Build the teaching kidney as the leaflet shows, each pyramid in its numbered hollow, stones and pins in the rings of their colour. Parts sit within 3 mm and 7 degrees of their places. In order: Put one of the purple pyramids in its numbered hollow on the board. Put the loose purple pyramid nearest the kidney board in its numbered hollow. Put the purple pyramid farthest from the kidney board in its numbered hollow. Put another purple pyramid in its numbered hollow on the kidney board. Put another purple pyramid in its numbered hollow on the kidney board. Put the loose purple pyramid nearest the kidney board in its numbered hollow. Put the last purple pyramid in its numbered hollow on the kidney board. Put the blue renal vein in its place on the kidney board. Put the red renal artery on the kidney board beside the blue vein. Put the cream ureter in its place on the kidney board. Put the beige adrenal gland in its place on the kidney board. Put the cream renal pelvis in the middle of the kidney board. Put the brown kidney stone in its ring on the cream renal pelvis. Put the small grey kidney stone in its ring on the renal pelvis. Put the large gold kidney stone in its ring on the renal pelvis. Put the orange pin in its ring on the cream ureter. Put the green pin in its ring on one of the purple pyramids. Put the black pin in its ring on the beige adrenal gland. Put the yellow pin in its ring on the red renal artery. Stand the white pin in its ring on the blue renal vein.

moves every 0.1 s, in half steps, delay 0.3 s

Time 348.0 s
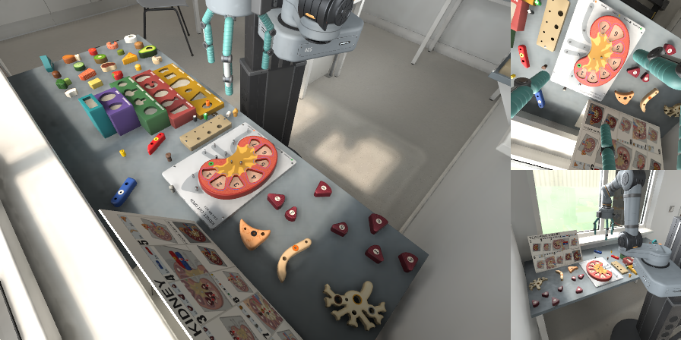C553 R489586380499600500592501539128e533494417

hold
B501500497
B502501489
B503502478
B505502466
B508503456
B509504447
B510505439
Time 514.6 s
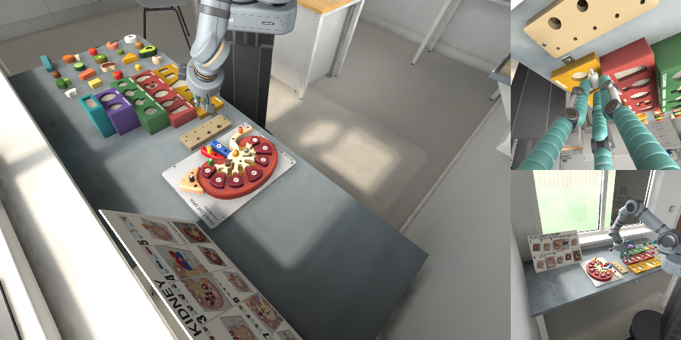C553 R456645427473584546447527419017e490532421

R491546492502490504500
R497540497500494503500
R501528499
R505512494
R508500491
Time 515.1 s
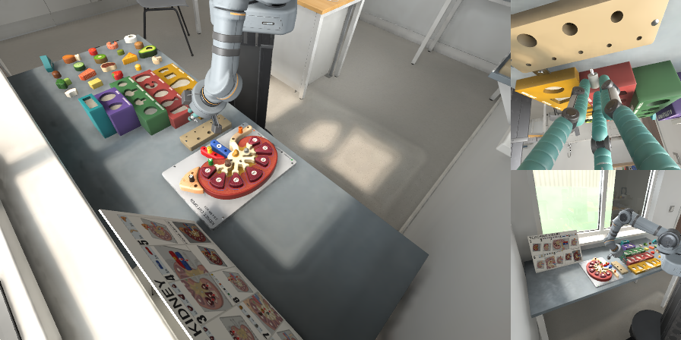C553 R450657424456577547463532413017e492547414

R508492491
R507490493498500496500
R507490493494500492500
R505492494482500484500
R504496498471502473500
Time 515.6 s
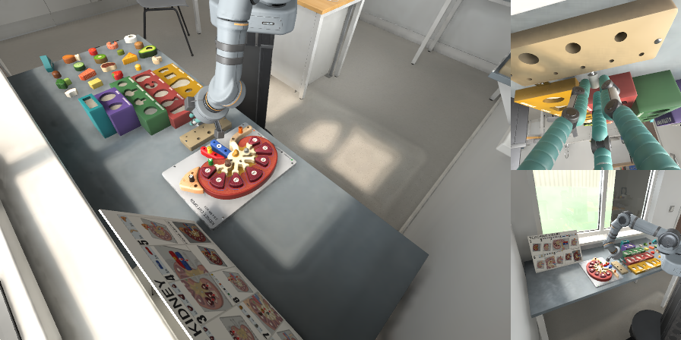C553 R451660422455577546465532412017e493550413

R503498500463502463500
R501500499460500458500
R501502499462500462500
R500502497471500470500
R501502499478500477500
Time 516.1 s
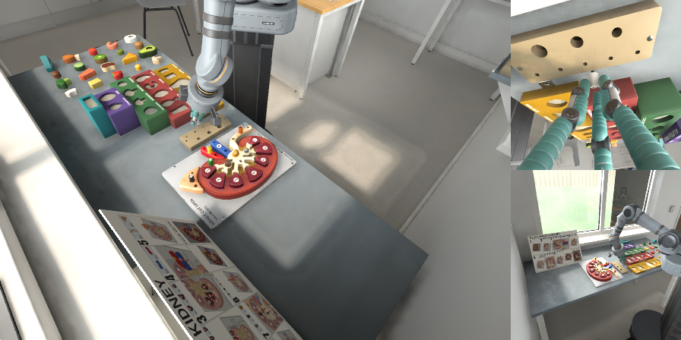C553 R452658421471591530469521407017e486537422

R503504494479500478500
R500504497484500482500
R497502500
R500492503
R504478504
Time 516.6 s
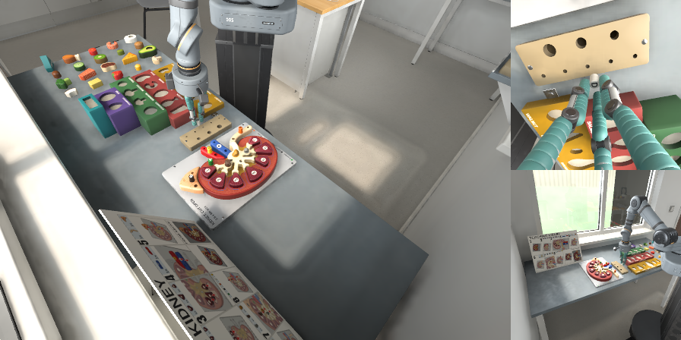C553 R452658421496600504473503404017e466527429

R503468500
R503466494
R504468493500498500500
R507470493
R508470494e494470492
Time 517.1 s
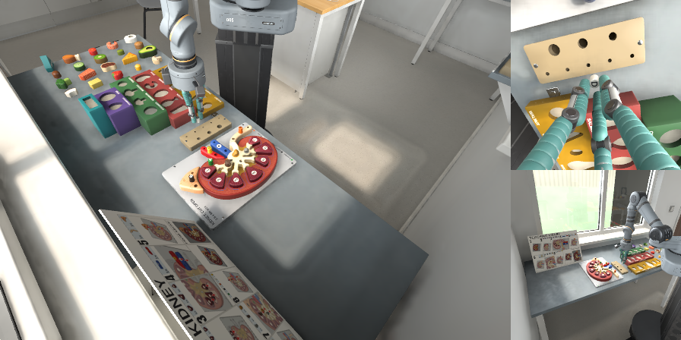C553 R452654421500600500473500404017e459522427

R507472490500498500500e491470489
R509480484499496499500e493480490
R516490482500494497500e501490493
R521492481500494497500
R522492479500494500500
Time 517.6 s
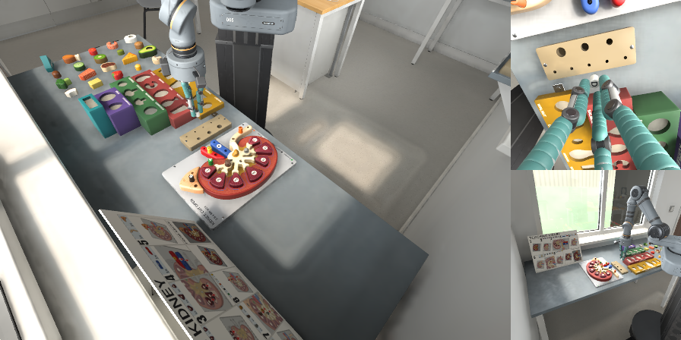C553 R454645417499600500475500403017e460513426

R520486472500494500500
R523486467500492500500
R536494443499486499500
R550504426500482500500
R548526430500484500500
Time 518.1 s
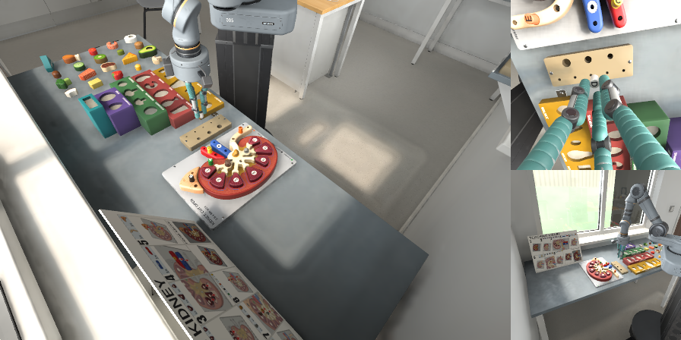C553 R458641412500600500479500402017e464510425

R535542448497490500500
R516542474497494500500
R504532490
R500518497
hold
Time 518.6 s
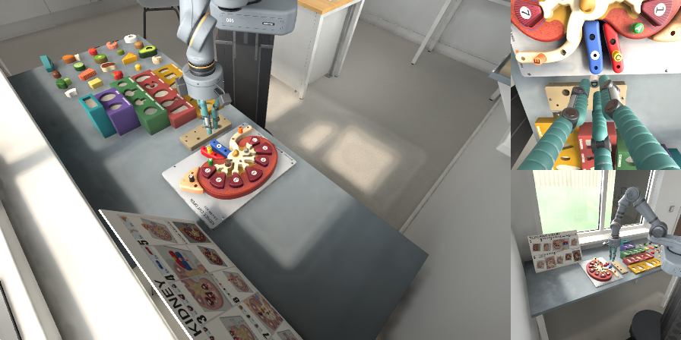C553 R469645396500600501492501400017e473516417

hold
hold
R507500496
R514500491
R517500488
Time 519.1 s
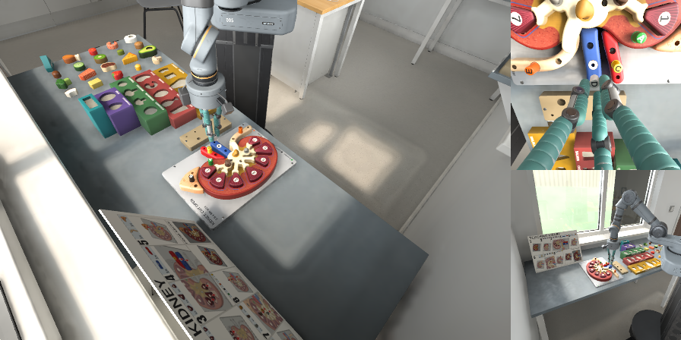C553 R469650395500600500493500400017e473520413

R514500488
R508506491
R503514497
R500516500
R500516500
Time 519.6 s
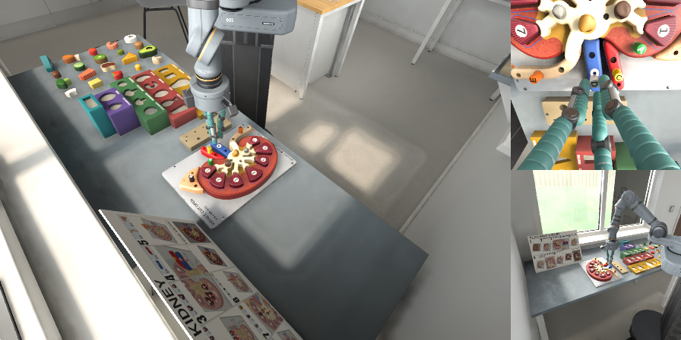C553 R473650392500600500493500400017e476520413

R500516500
R500514500
hold
R500502500
hold
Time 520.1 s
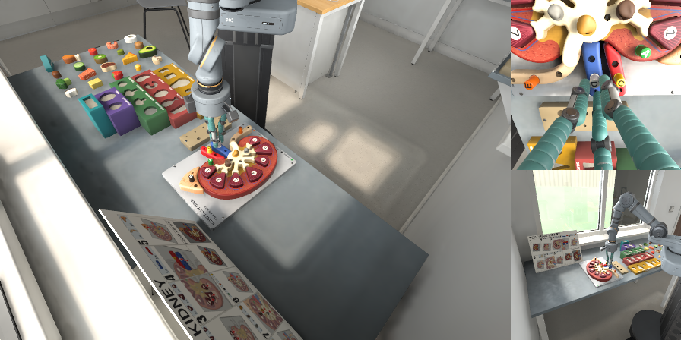C553 R473654392500600500493500400017e476524410

hold
R500502500501500499511
hold
hold
hold
hold
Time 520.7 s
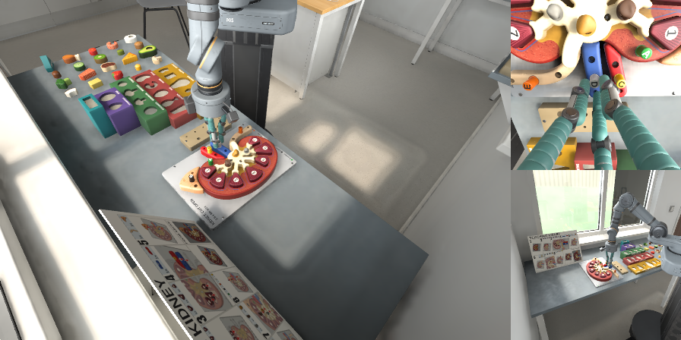C553 R473655392500600500493500400018e476524410

hold
R500492500
R500480500
R503458500
R508434497
R524424489
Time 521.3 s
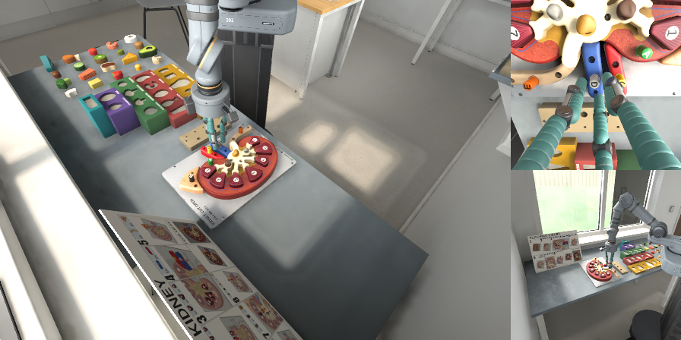C553 R473654392500600500493500400028e476524410

R545428481
R565440471500500500540
R578454463500500500540
R581462463501500501540
R579464465501500501540
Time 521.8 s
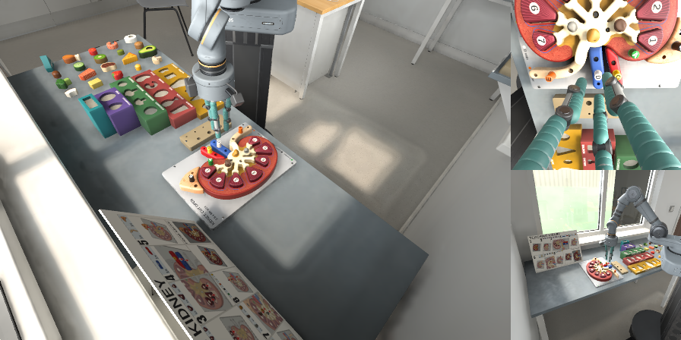C553 R478638390500600500493500400028e481513419

R568470471500500500540
R546480480499498499535
R525490488
hold
hold
